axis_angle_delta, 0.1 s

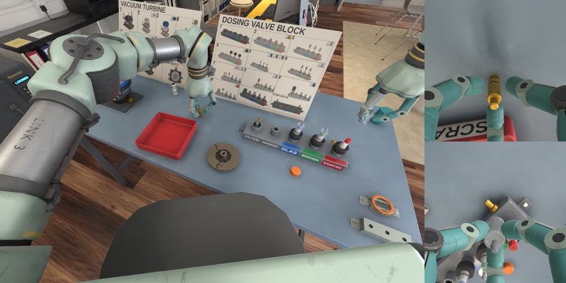R 406 -479 153, 1 -1 -100, -96 28 -1, 15, tips 0 -16 145, 14 8 145, -13 7 145. L 603 -15 37, 0 0 -100, -13 -99 0, 25, tips 0 20 146, 18 -10 146, -18 -10 147. Base. Head -6 52. Camera 100 -11 488, 61 -6 -79, -10 -99 0

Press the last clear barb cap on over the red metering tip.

right position: -3.4 4.2 0.8; rotation: 0.68 0.73 -0.06 0.6; gripper: 0.0; thumb: 0.0 0.7 -0.4; index: -1.0 -0.6 -0.5; middle: 1.0 -0.6 -0.5
left position: 0.0 0.0 0.0; gripper: 2.5; thumb: 0.0 0.0 0.0; index: 0.0 0.0 0.1; middle: 0.0 0.0 0.0
base: 0.0 0.0 0.0
head: 0.1 0.0
